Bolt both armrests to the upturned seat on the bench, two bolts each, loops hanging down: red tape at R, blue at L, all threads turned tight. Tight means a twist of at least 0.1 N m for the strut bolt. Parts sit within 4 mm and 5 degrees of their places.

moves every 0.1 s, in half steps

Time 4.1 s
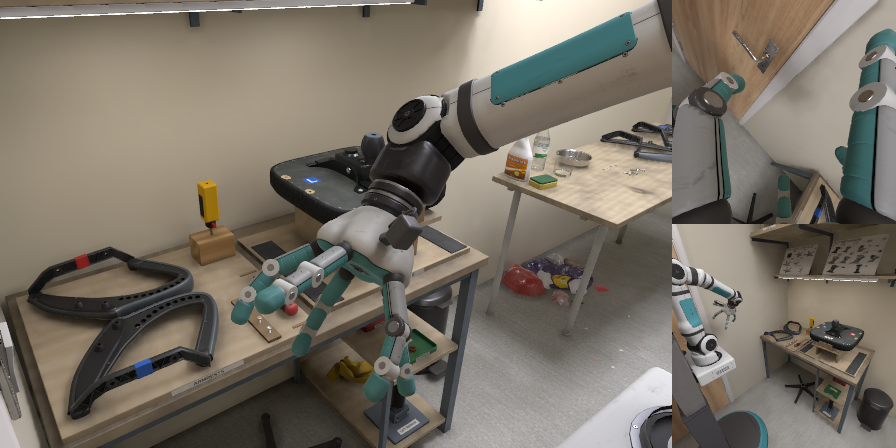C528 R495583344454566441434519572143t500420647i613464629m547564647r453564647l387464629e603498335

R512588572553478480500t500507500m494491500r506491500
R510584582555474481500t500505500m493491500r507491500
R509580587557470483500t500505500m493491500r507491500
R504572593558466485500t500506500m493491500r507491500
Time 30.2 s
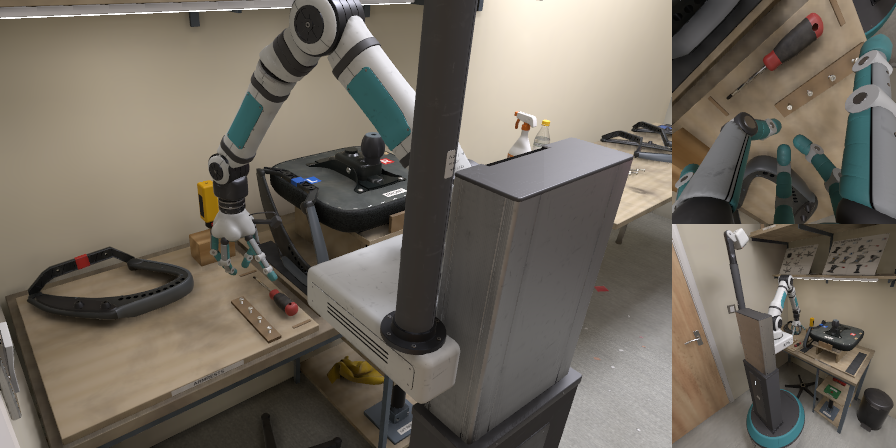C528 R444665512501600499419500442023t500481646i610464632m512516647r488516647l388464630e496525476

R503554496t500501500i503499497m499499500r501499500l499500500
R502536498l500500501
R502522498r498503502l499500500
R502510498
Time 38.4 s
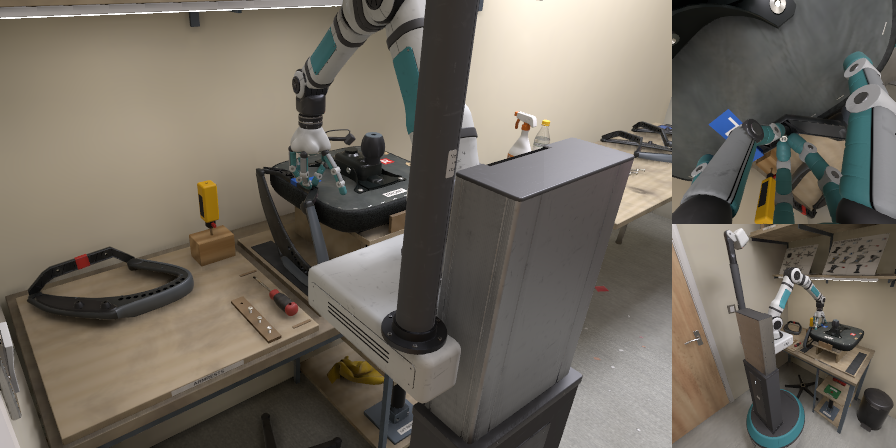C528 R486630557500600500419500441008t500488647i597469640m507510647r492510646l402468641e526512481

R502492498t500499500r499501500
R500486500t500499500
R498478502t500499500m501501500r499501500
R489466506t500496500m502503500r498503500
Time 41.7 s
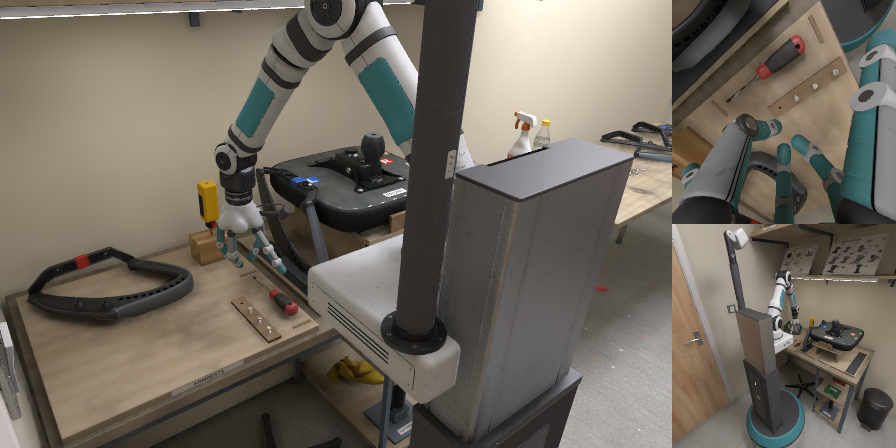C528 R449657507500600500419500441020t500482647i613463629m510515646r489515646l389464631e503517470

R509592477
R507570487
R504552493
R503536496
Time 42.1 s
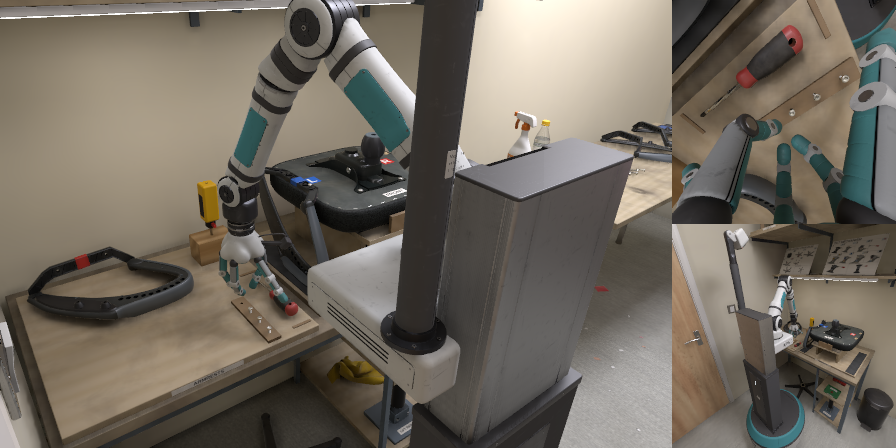C528 R450675503500600500419500441020t500482647i613463629m510514646r489515646l389464631e495525474

R502522498
R502508500
hold
hold
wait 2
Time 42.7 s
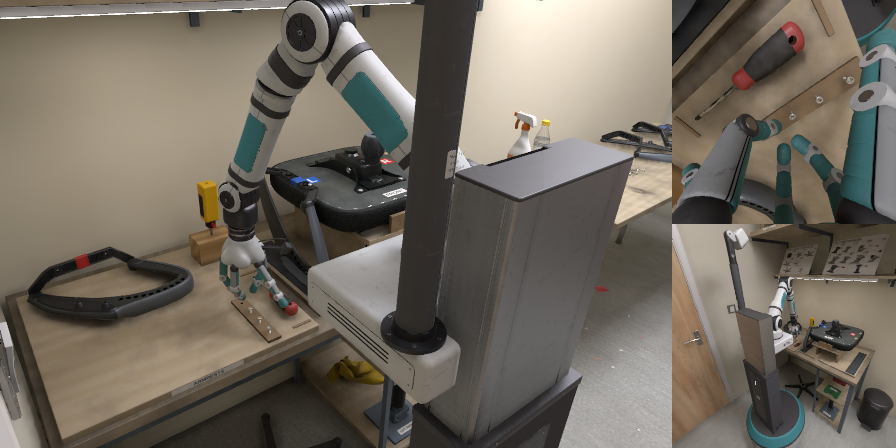C528 R450677503500600500419500441020t500482647i613463629m510514646r489515646l389464631e493527475

R507506493
R513516488
R513526486
R511532486500502500500
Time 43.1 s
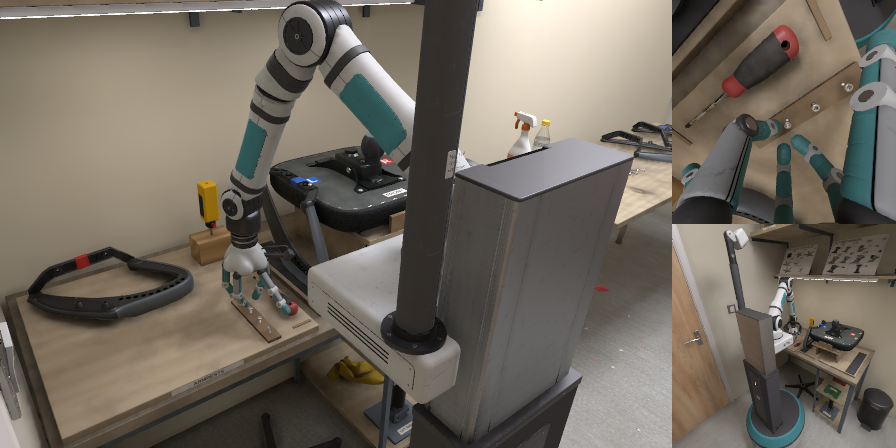C528 R452682501500600500419500441020t500482647i613463629m510514646r489515646l389464631e492528475

R510530490
R507522495
R504514499
R502508498
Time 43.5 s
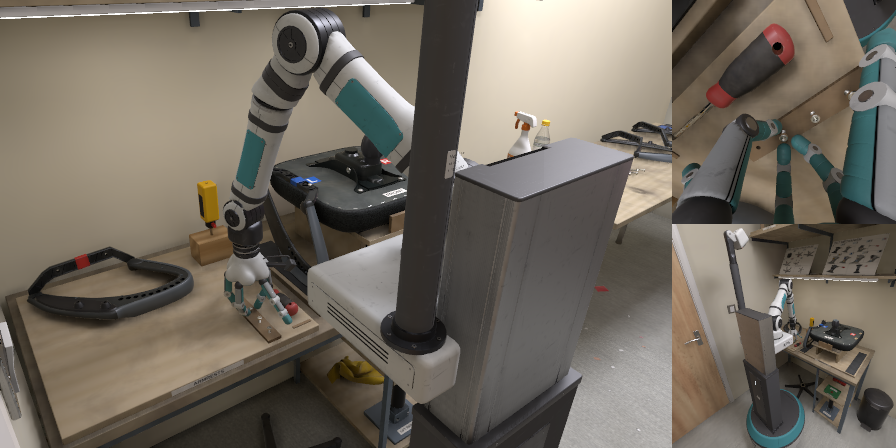C528 R453687500500600500419500442020t500482647i613463629m510514646r489515646l389464631e490532477

hold
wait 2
Rt500504500m498497500r502498500
Rt500505500m498496500r503496500
Rt500505500m498496500
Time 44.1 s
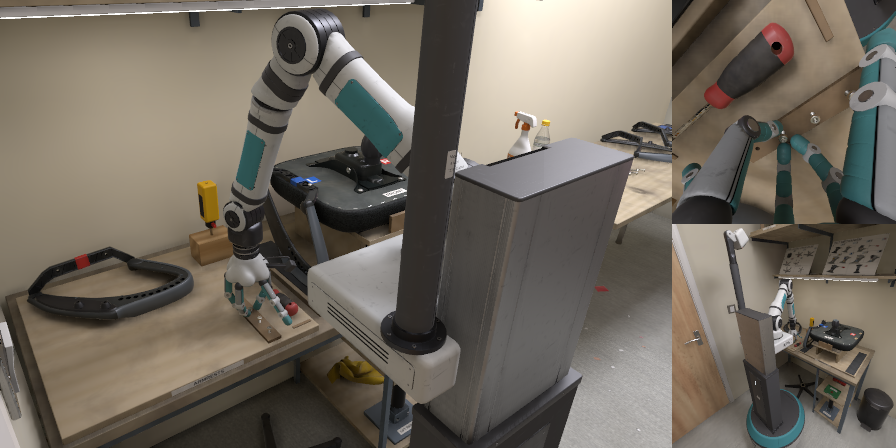C528 R452687500500600500419500442016t500485647i613463629m509513647r490513647l389464631e489532477

Rt500501500m499498500r502498500
Rt500504498i499500501m498497498r502498498l500500499
Rt500501500i499500500m499499500r501499500l499499498
Rt500502499m499499499r501498499l499499499
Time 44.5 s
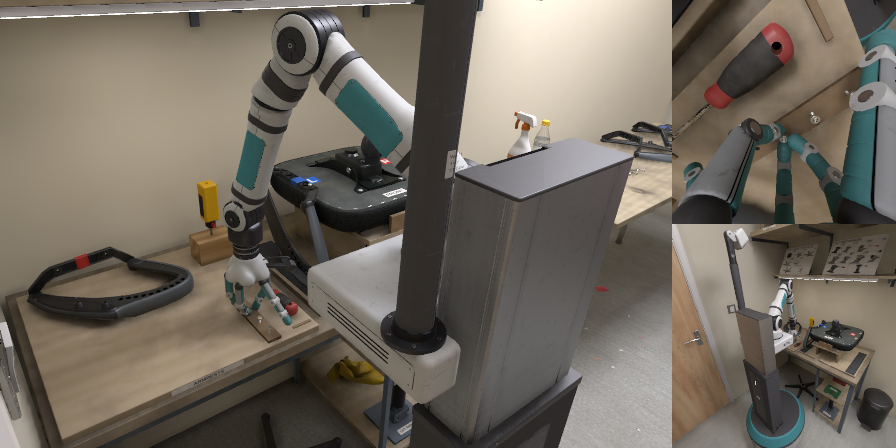C528 R452687500500600500419500442009t500488646i612463630m508510646r492511646l391464632e489532477

Rt500504498i498501502m498498499r502497499l500500499
Ri497501502r502497498l501501501
Ri497501502l504501503
Ri497501502r502497498l506502505
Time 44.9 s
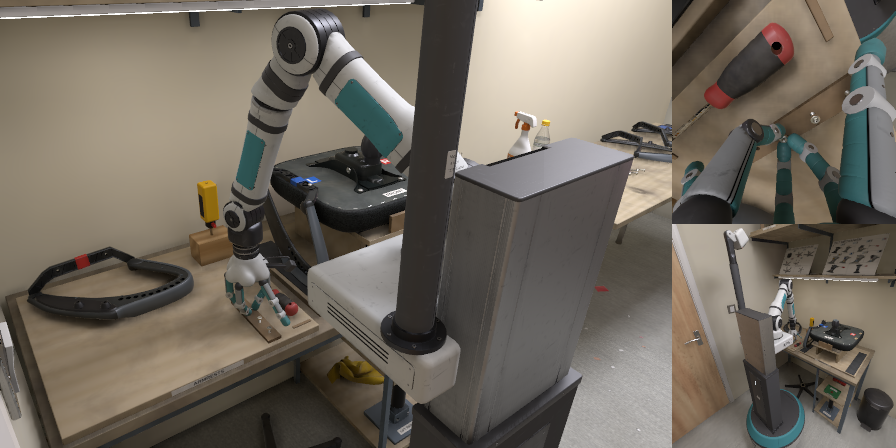C528 R452687500500600500419500442008t500489646i607465634m507510646r492511646l391465633e489532477

Ri499500501m498498499l506502505
Rl506502505
R502496500
R502490500l502501501
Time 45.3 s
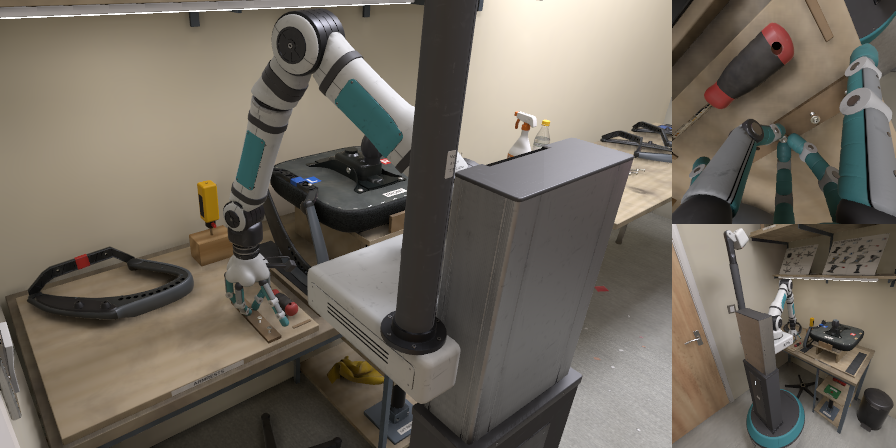C528 R452687500500600500419500442008t500489646i604466637m507510646r493510646l398467638e489532477

R502480500l499500499
R502468498
R504448501l501500501
R504426501
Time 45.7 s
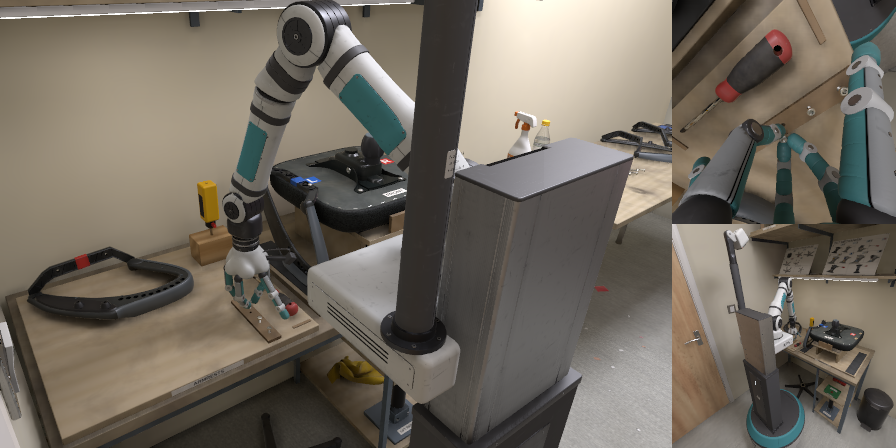C528 R453680500500600500419500442008t500489646i604466637m507510646r493510646l398467638e493527474

R506400501
R508380502l499500499
R506370509l497499498
R506370520
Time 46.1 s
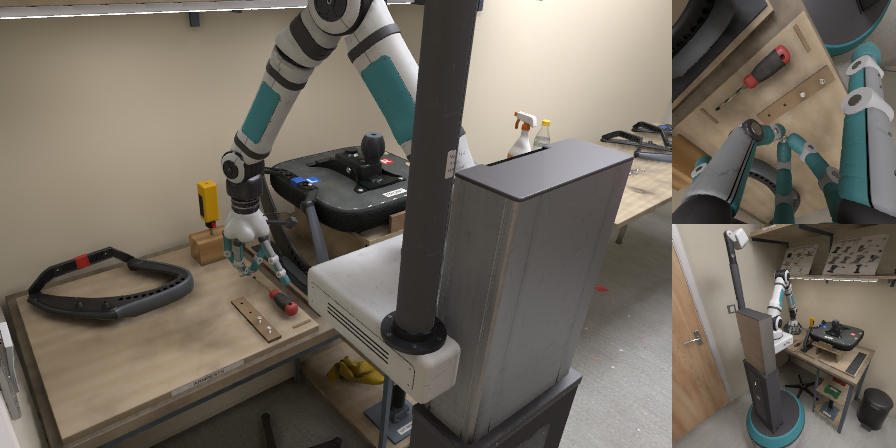C528 R453659500500600500419500442008t500489646i604466637m507510646r493510646l399467639e507513466

R506378542m498498498r503497498l500500499
R503392568t500502499l499500499
R500410592
R498426610m498498499l503501502
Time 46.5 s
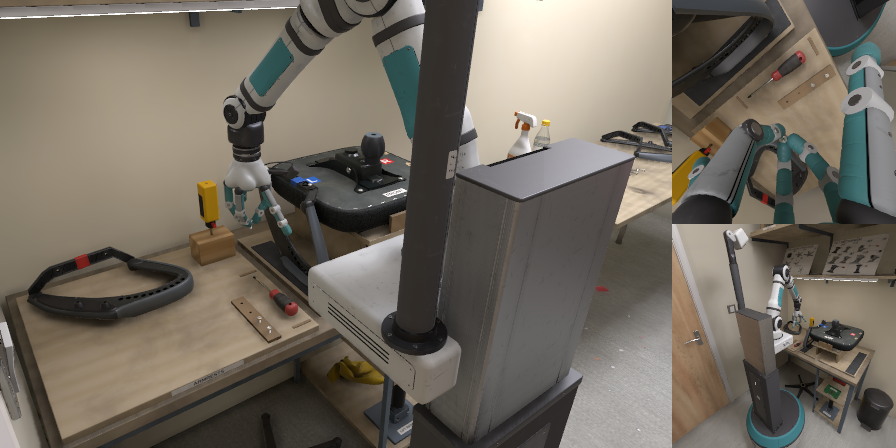C528 R454632514500600500419500442008t500489646i605466637m507509646r493510646l397467637e517507464

R498440618
R500452622
R503460625
R509468628
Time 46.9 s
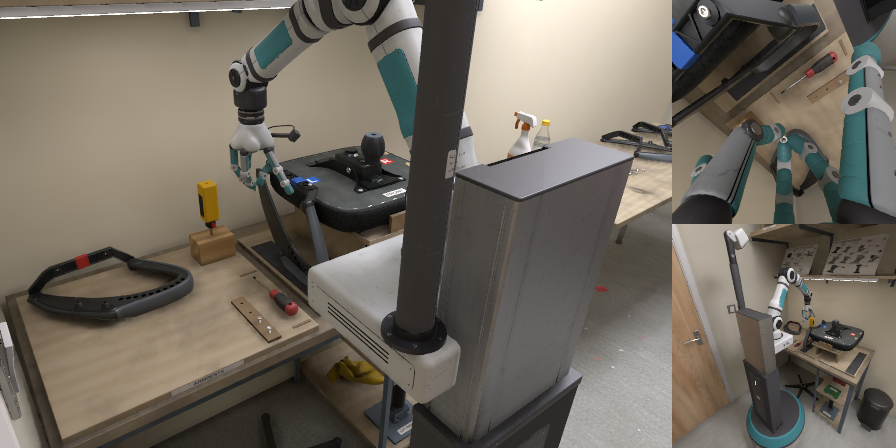C528 R453622538500600499419500442008t500489646i605466637m507509646r493510646l401468640e515512475

R519478628
R529486628
R536494615
R539504598
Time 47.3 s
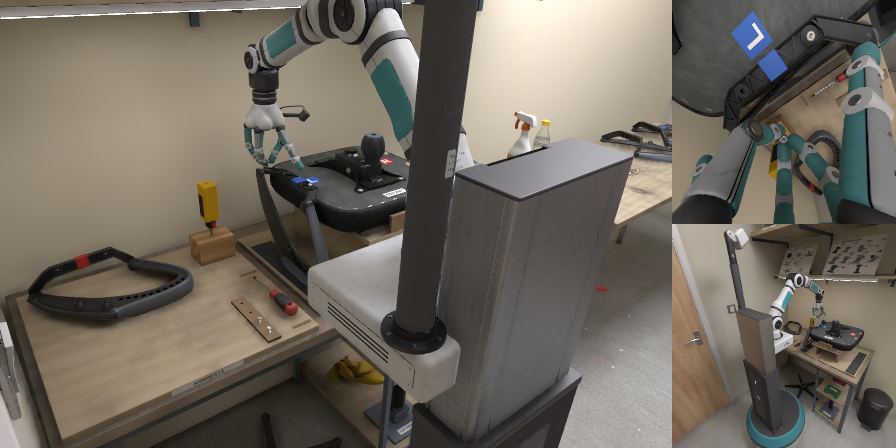C528 R459618569500600499419500442008t500489646i605466637m507509646r493510646l401468640e514522489

R540508575
R534508556
R525508536
R518506522
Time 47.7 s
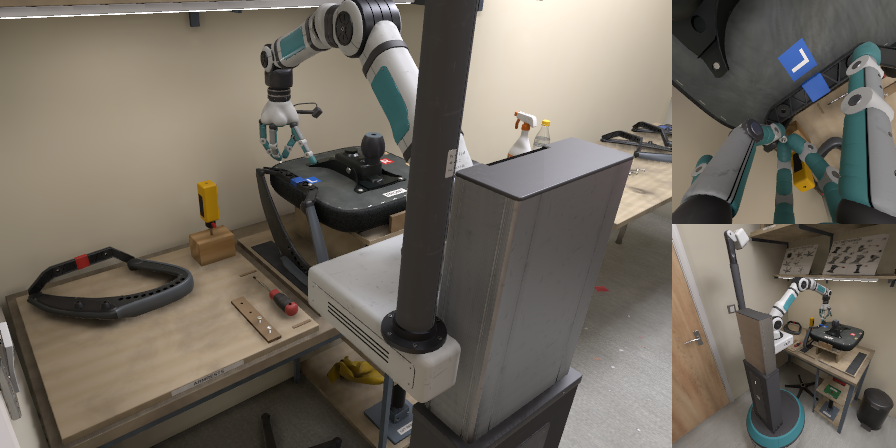C528 R466620582500600500419500442008t500489646i605466637m507509646r493510646l401468640e515528497

R512502513
hold
hold
Rr501497499l501500501
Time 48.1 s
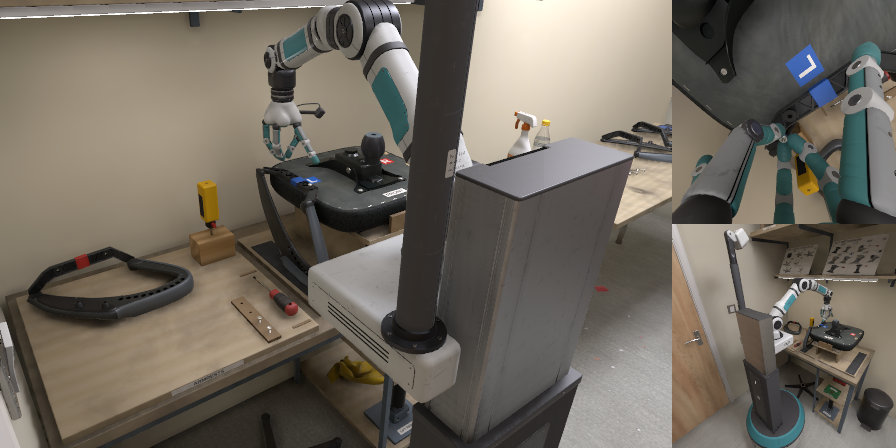C528 R467621584500600500419500442008t500489646i605466637m507509646r493510646l401468640e515529498

hold
hold
R505506495m499498499r502497498l499500499
R508514489500498500500
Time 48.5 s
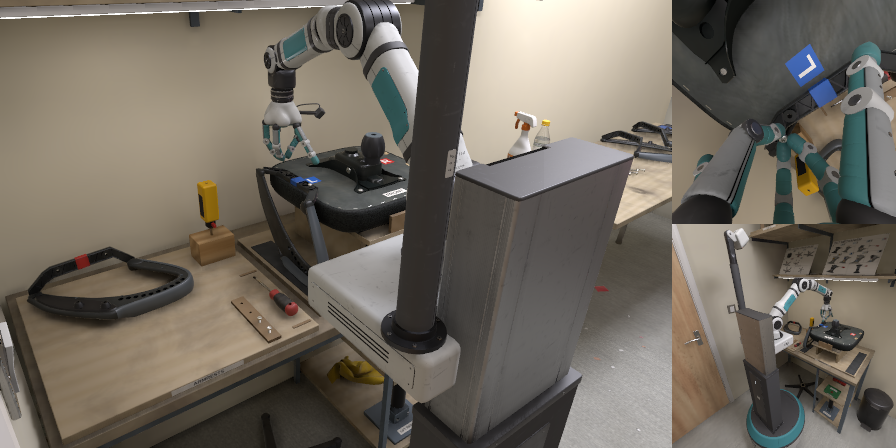C528 R467621583500600500419500442008t500489646i605466637m507509646r492510646l402468641e515529498

R511522488
R510526490t500503498l501500500
R507524493
R505518497
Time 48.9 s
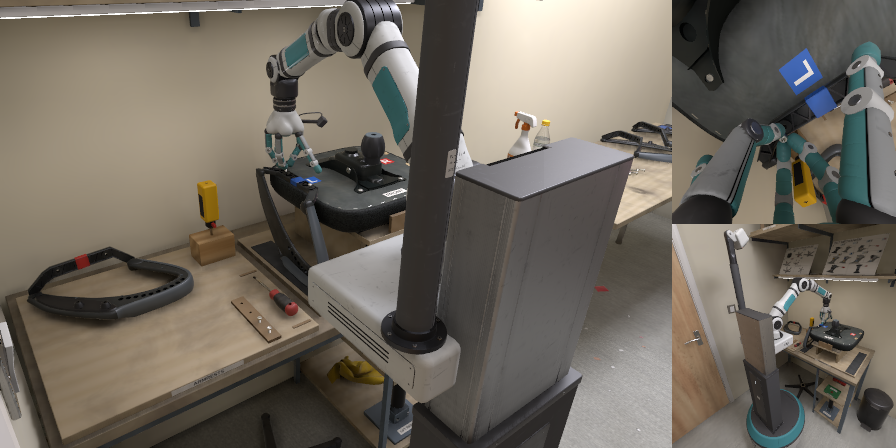C528 R469627581500600500419500441008t500489646i605466637m507509646r492510646l402468640e516529498

R503512496
R500508498
R500506498
R502506498
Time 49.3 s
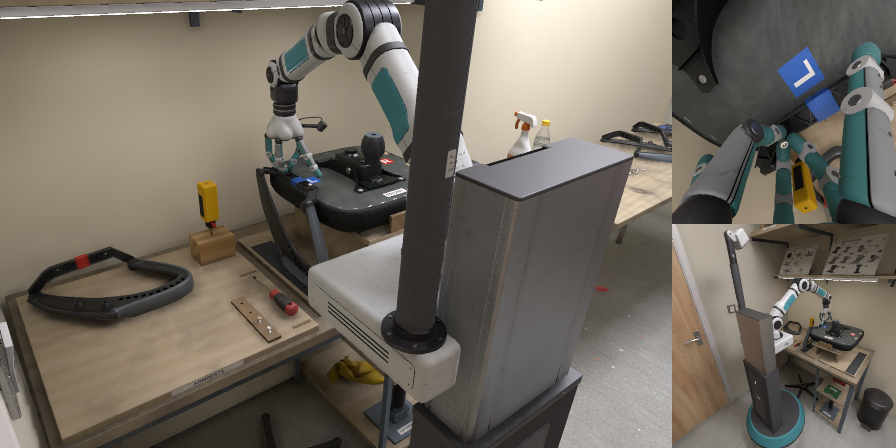C528 R469629581500600500419500441005t500491645i605466637m507508646r493509645l402468640e515529498

hold
Rt500501500
hold
hold
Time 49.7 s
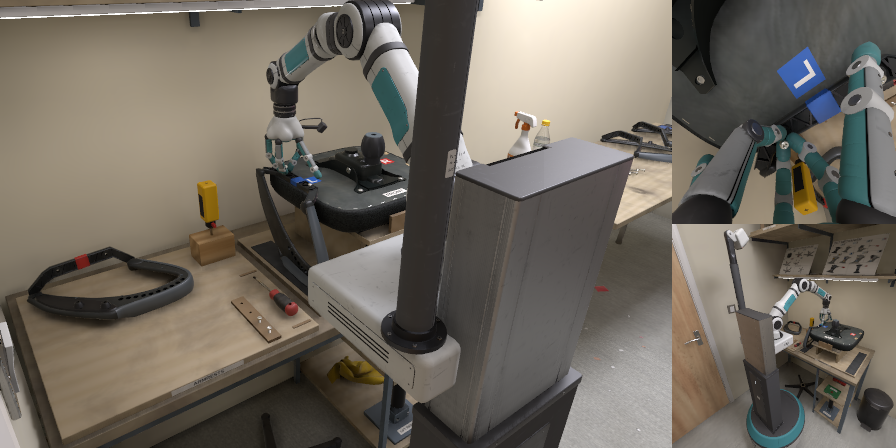C528 R469630581500600500419500441005t500491645i605466637m507508646r493509645l402468640e515529498

R502496500r501500500
Rt500500499m500499500r500499500
R502494498t500499500m500501500r500501500
R502492498m501501500r499501500
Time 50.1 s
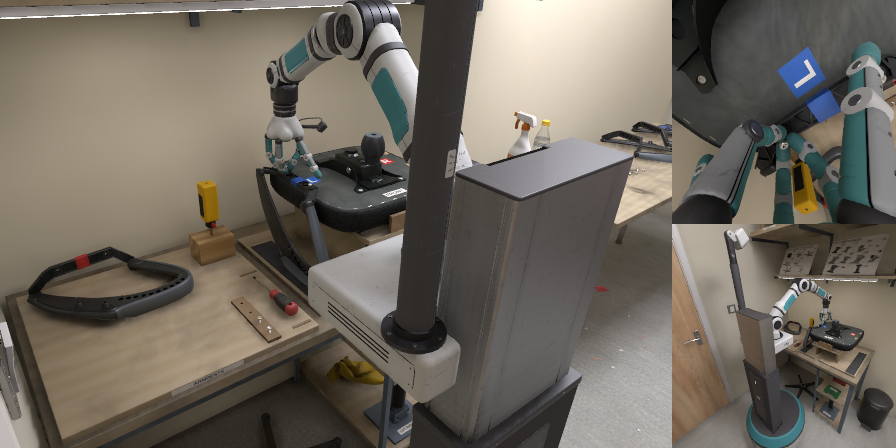C528 R469630581500600500419500441005t500491644i605466637m507508646r492509646l402468640e515529498

R502480498t500498500m501502500
R500468500t500497500m501502500r499502500l499500499
R497458504t500494501i504499497m503505501r498504501l493498496
R494458507t500494502i505498495l490497493
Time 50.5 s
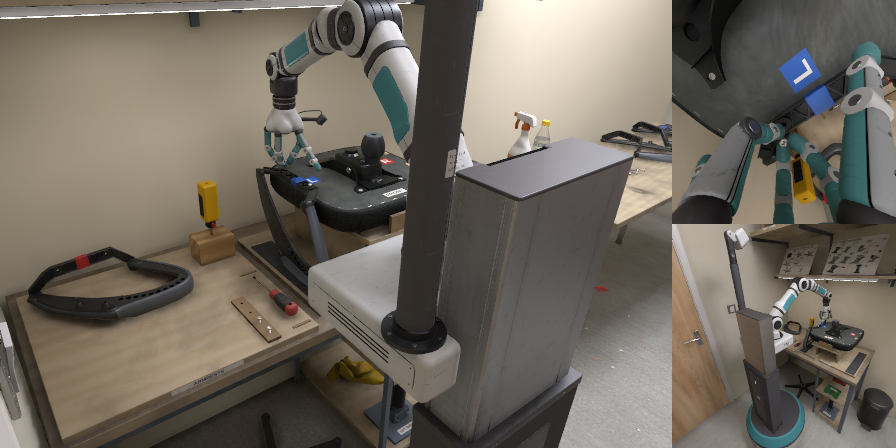C528 R468623582500600500419500441011t500487645i605466636m509510646r491511646l401468639e516528497

R494470511i505499496m502504501r498503501l490497493
R494482509t500497501r499502500l492497493
R497492505i507498494l494498495
Ri504499496l496499496
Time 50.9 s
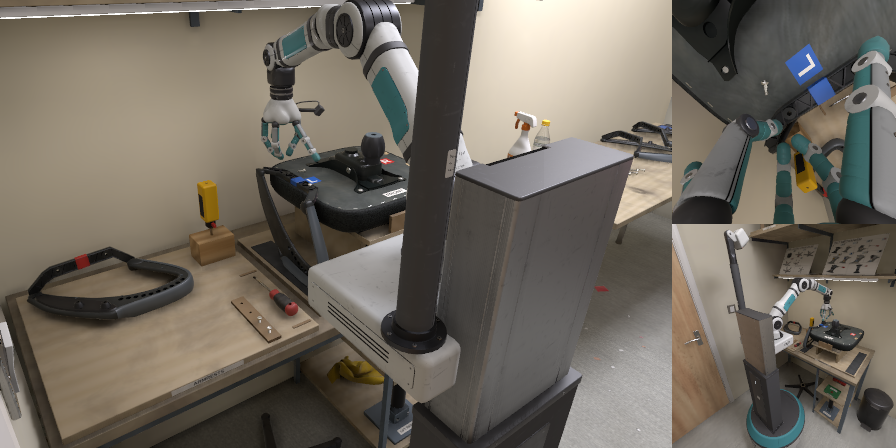C528 R467619583500600500419500441019t500483646i609465633m511514647r490514646l391464632e515529498

Ri503499497
Ri502499498l499500499
hold
Ri504499496
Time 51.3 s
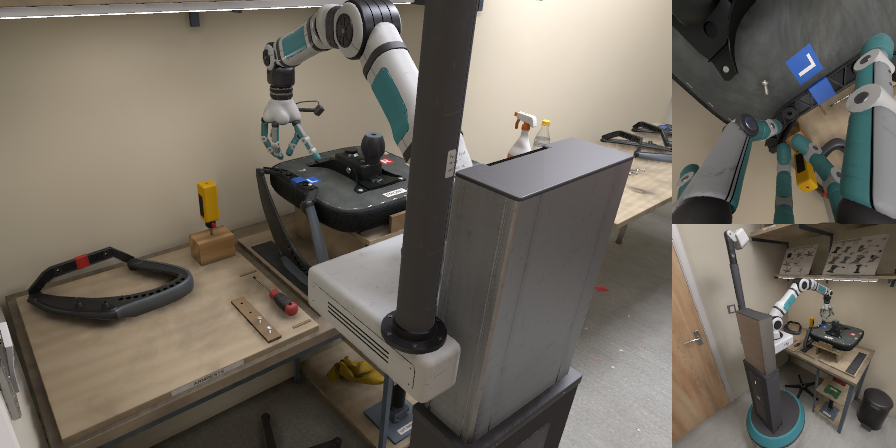C528 R467619584500600500419500441019t500482646i611464631m511514647r490514646l387464629e515529498

Ri502499498
hold
R501498494i502499498
R496498479i501500499
R488496457
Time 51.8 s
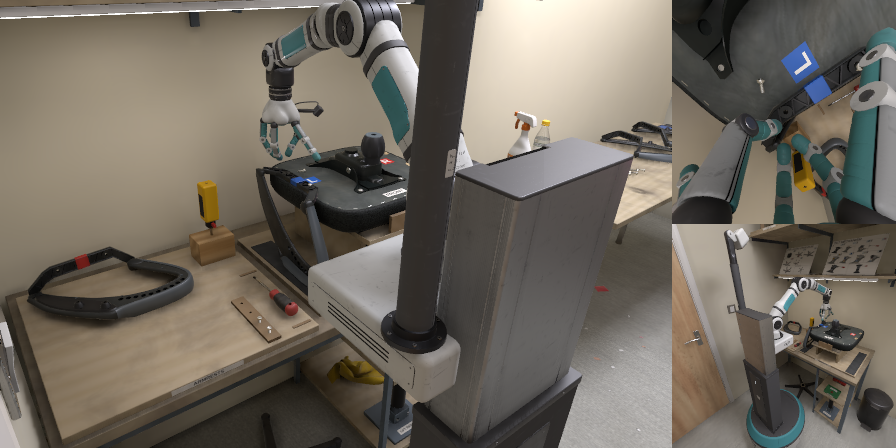C528 R466619581500600500419500441019t500482646i613463629m511514647r490514646l387464629e515528497

R480494429
R474494407
R469496390
R467498379
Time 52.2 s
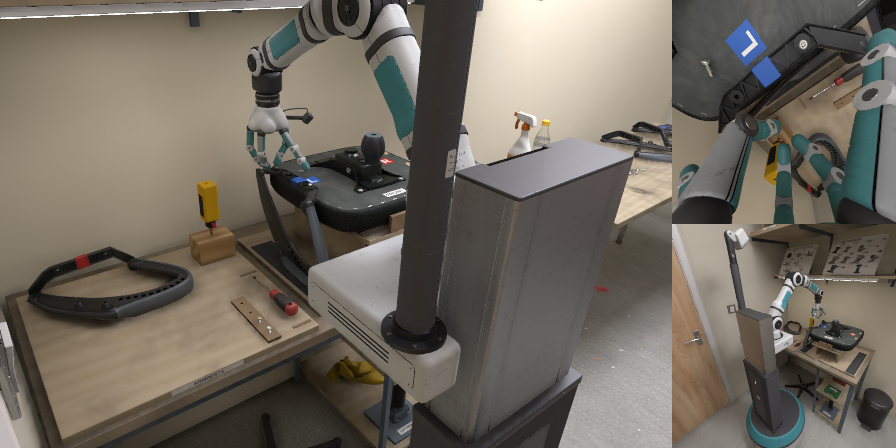C528 R459619560500600501419500441019t500482646i613463629m511514647r490514646l387464629e515518485

R466498375
R468502375
R476512377498500502500
R484524378
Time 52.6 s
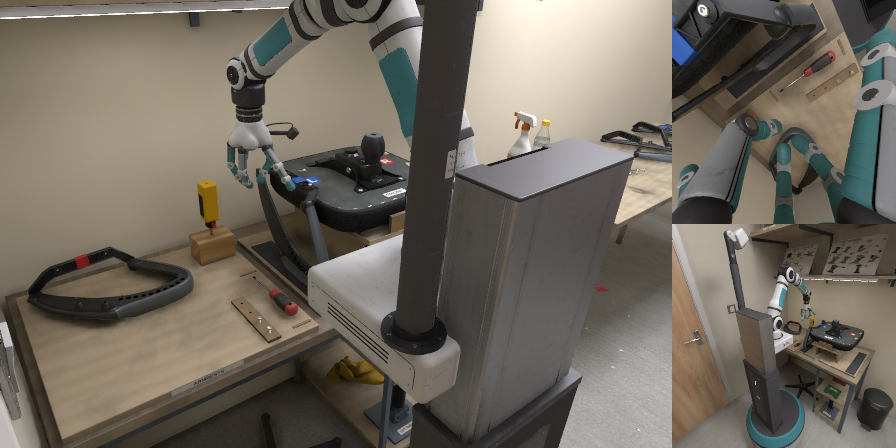C528 R453620536500600501419500441019t500482646i613463629m511514647r490514646l387464629e517510471

R493540382
R503556386
R515572397
R525582407
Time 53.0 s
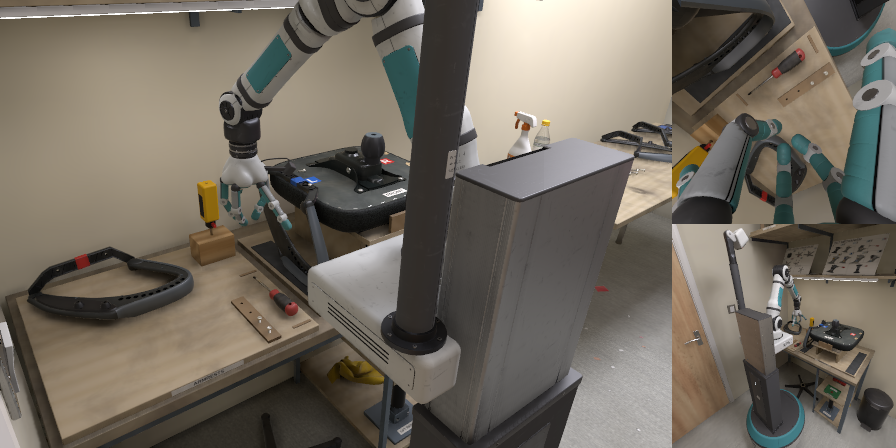C528 R453635509500600500419500441019t500482646i613463629m511514647r490514646l387464629e517507463

R531590417
R536596426
R536600432
R533602437
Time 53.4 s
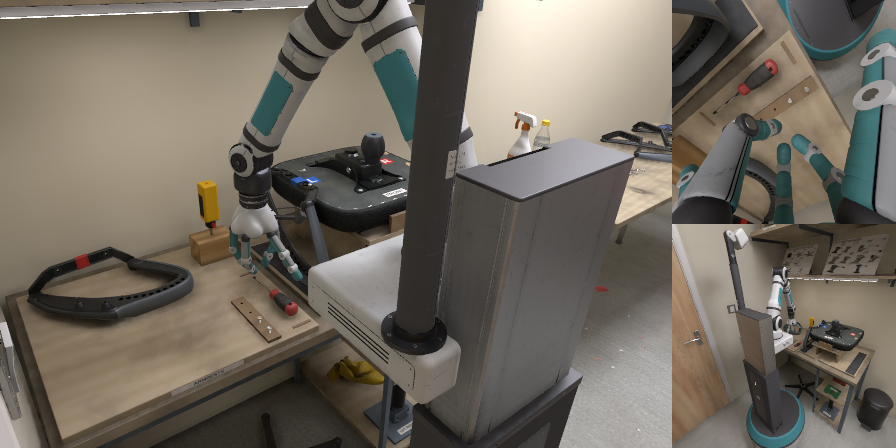C528 R460656493500600500419500441019t500482646i613463629m511514647r490514646l387464629e511509462

R529594449
R522582462
R515564477
R509548486
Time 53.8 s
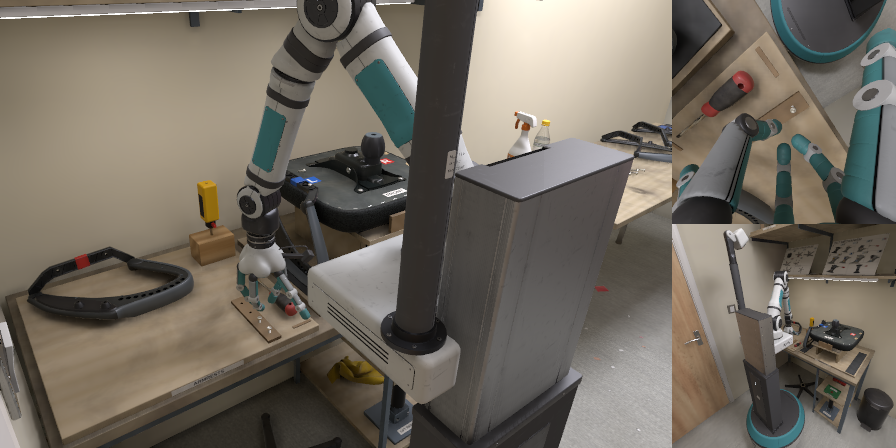C528 R463673485500600500419500441019t500482646i613463629m511514647r490514646l387464629e501517466

R506534493
R505522497
R502508500
R502500500
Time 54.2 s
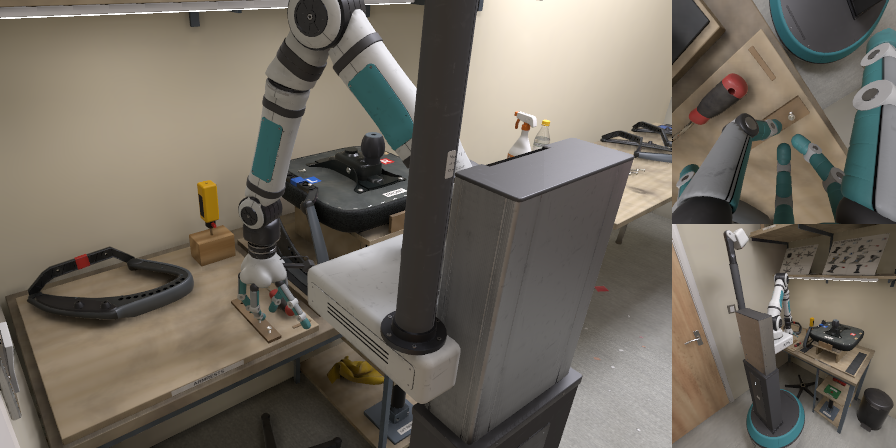C528 R463678485500600500419499441019t500482646i613463629m511514647r490514646l387464629e497520467

hold
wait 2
R507506495
R510516490
R511526486
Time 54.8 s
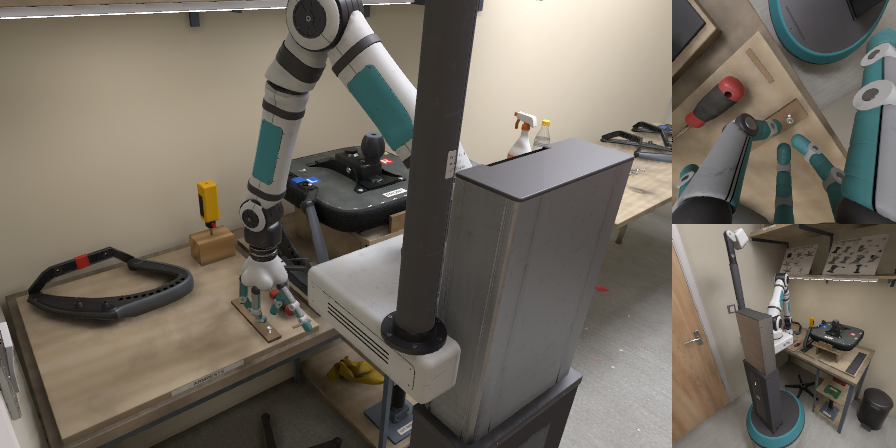C528 R464679484500600500419500441019t500482646i613463629m511514647r490514646l387464629e496521468

R511530486
R510528490
R507522495
R504514499502500500500
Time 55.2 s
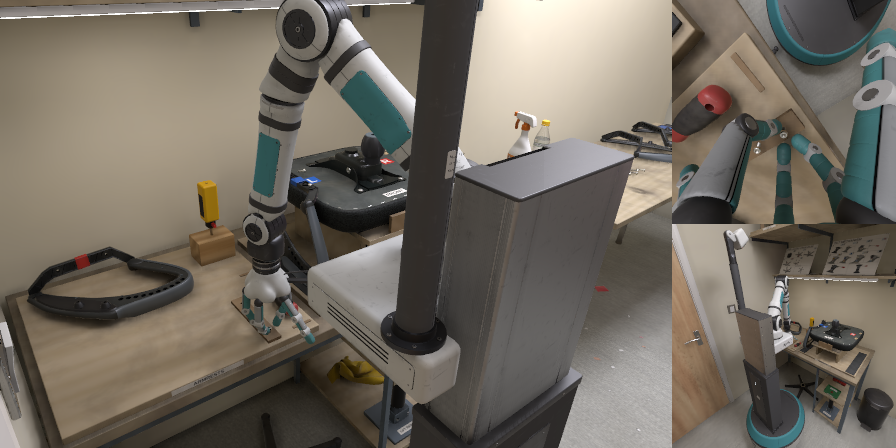C528 R466686482500600500419500441019t500482646i613463629m511514647r490514646l387464629e492525469

R502508498
R502502498500500500500
hold
R502498500
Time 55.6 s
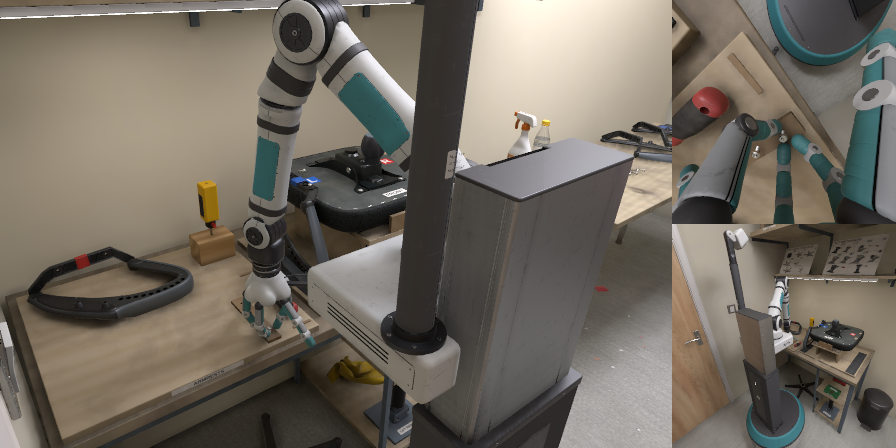C528 R466687482500600500419500441019t500482646i613463629m511514647r490514646l387464629e491526469

hold
Rt500502500m499499500r501499500
Rt500505500m497496500r503497500
hold
Rt500504500r503496500
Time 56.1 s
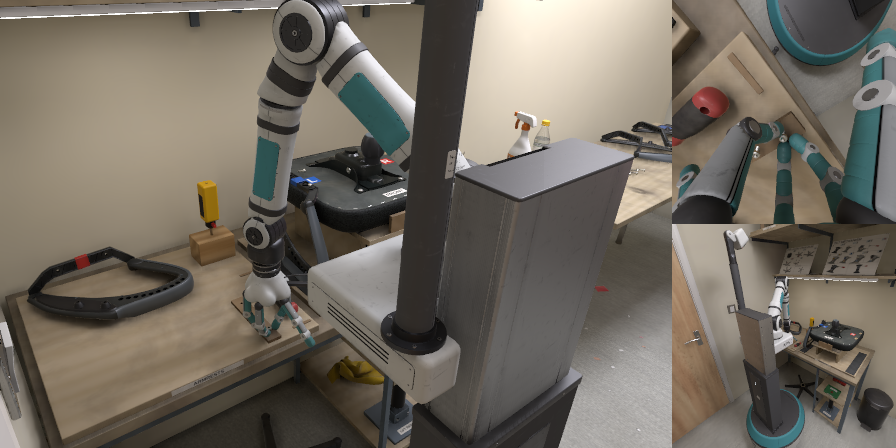C528 R466687482500600500419500441012t500487647i613463629m508511647r492512646l387464629e491526469

Rt500502499i499500501m498498499r501498499l501500501
Rt500504498i495501504m497497498r502497498l505502505
Rt500504498i494502505m497496498r502497498l506502505
Ri494502505m498497499l506502505
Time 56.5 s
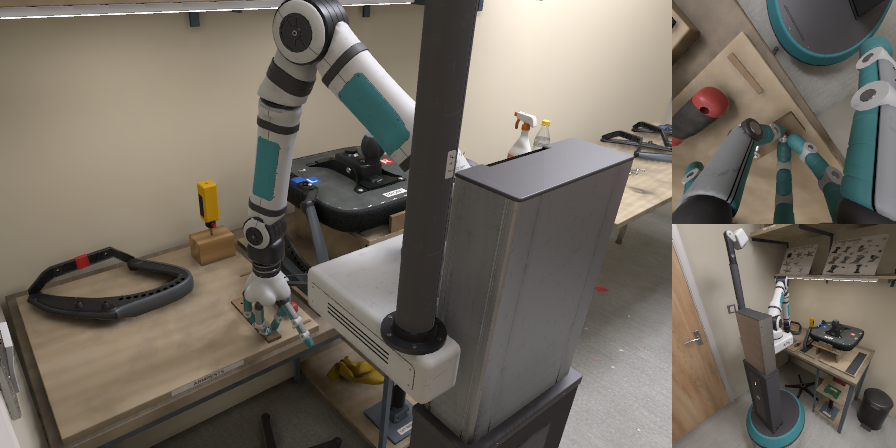C528 R466687482500600500419500441008t500488646i609464632m507509646r493510646l390465632e491526469

Ri494502505l504501503
Ri494502505l505502504
Ri494502504m498498498l506502504
Ri497501502
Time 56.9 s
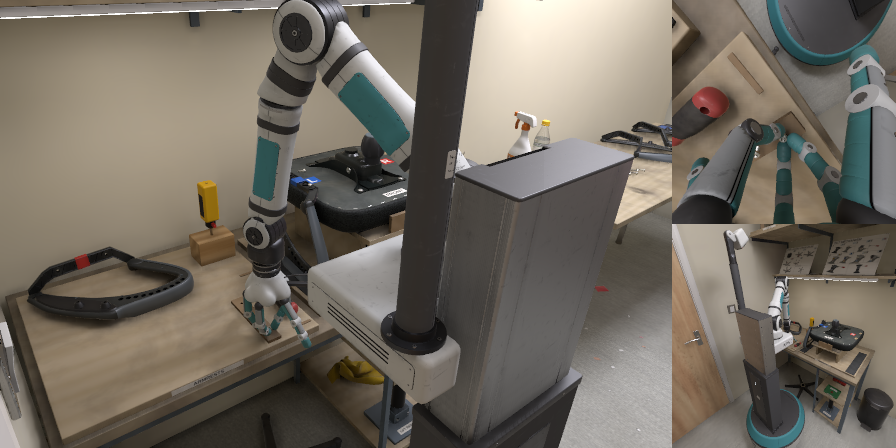C528 R466687482500600500419500441008t500488646i601467638m507509646r493510646l398467638e491526469

R502494500
R502486500i499501501l502500501
R502474498
R504460499
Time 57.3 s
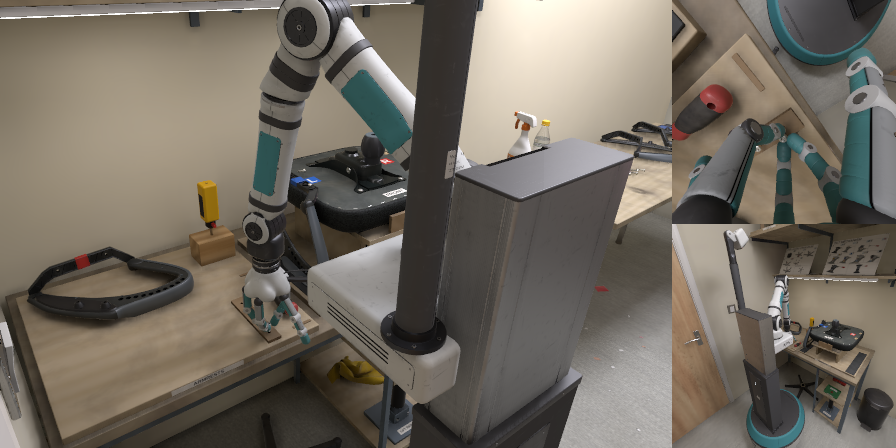C528 R466683482500600500419500441008t500488646i600468639m507509646r493510646l400467639e492524468

R504436501
R504412503
R505388503
R507372506i499500501l501501501
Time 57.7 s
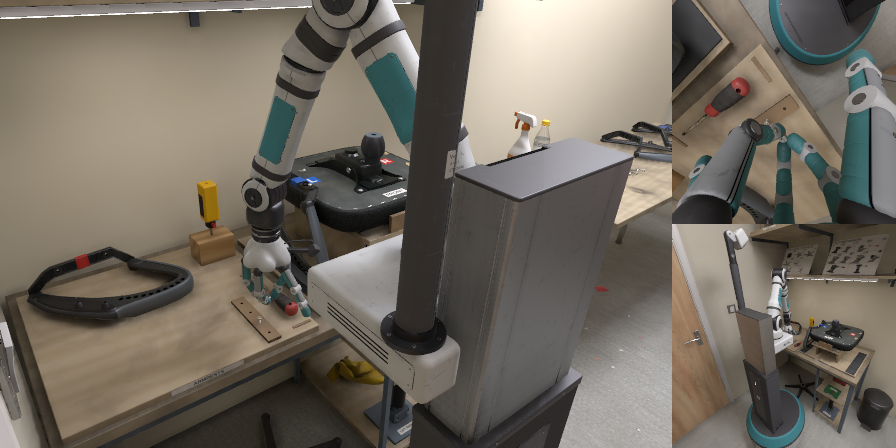C528 R466663482500600500419500441008t500488646i600468640m507509646r493510646l400467639e506512461

R505368517i498500501
R501374535
R493390564i500500499l501500501
R488408591i499500500
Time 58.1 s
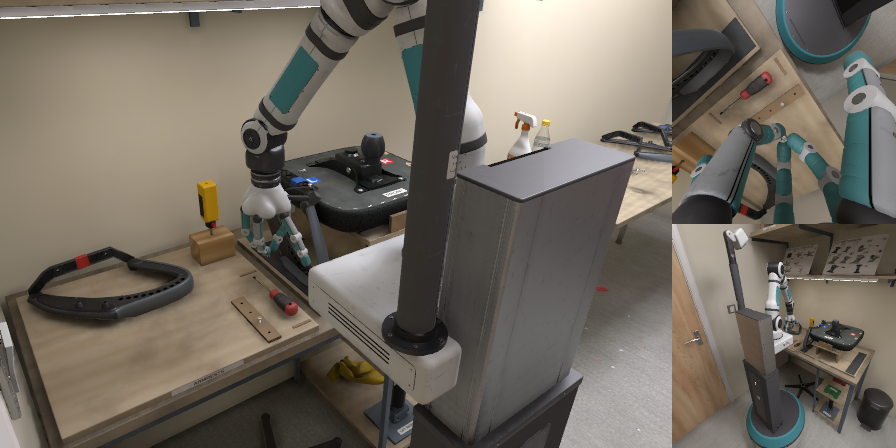C528 R466637492499600500419500441008t500488646i598468640m507509646r493510646l401468640e525502453

R482426611
R478440620
R477454624
R476460626
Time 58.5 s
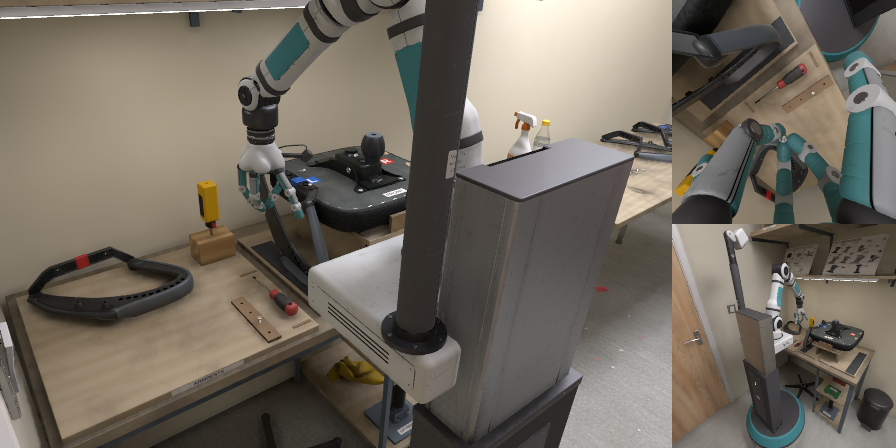C528 R461626515500600500419500441008t500488646i598468640m507509646r493510646l402468641e524504461

R480466629
R482470629
R490476629
R498480630
